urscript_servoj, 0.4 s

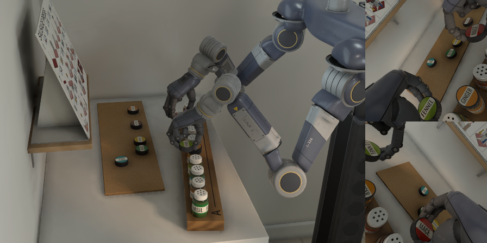R joints 27 42 -52 114 24 -101 24, 472 -98 1008, 1 -4 -100, 96 29 0, 35, tips 15 22 124, 25 71 125, 7 72 125, -10 43 56, -22 41 51. L joints 15 37 -29 108 28 -101 -3, 489 91 1008, 0 0 -100, -84 54 0, 34, tips 15 -21 124, 24 -71 125, 5 -71 125, -10 -42 56, -22 -41 51. Torso joints 611. Base. Camera 759 1364 1772, -17 -87 -47, -98 18 3
servoj([0.4759, 0.7417, -0.9155, 1.9969, 0.4196, -1.7671, 0.4133]) # right
rq_move(163) # right
set_thumb([0.015, 0.022, 0.124]) # right
set_index([0.025, 0.071, 0.125]) # right
set_middle([0.007, 0.072, 0.125]) # right
set_ring([-0.010, 0.043, 0.056]) # right
set_little([-0.022, 0.041, 0.051]) # right
servoj([0.2633, 0.6412, -0.5042, 1.8819, 0.4946, -1.7580, -0.0530]) # left
rq_move(164) # left
set_thumb([0.015, -0.021, 0.124]) # left
set_index([0.024, -0.071, 0.125]) # left
set_middle([0.005, -0.071, 0.125]) # left
set_ring([-0.010, -0.042, 0.056]) # left
set_little([-0.022, -0.041, 0.051]) # left
set_torso([0.611])
set_base([0.000, 0.000, 0.0000])

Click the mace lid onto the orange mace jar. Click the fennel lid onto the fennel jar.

servoj([0.2657, 0.7974, -0.9386, 1.9810, 0.3663, -1.8288, 0.5936]) # right
rq_move(202) # right
set_thumb([0.019, 0.061, 0.108]) # right
set_index([0.022, 0.050, 0.119]) # right
set_middle([0.006, 0.052, 0.117]) # right
set_little([-0.021, 0.041, 0.052]) # right
servoj([0.3649, 0.6252, -0.4571, 1.9353, 0.5681, -1.8325, -0.1499]) # left
rq_move(203) # left
set_thumb([0.019, -0.060, 0.109]) # left
set_index([0.021, -0.049, 0.118]) # left
set_middle([0.005, -0.052, 0.118]) # left
set_ring([-0.010, -0.041, 0.057]) # left
set_little([-0.021, -0.041, 0.051]) # left
set_base([0.000, 0.000, 0.0001])
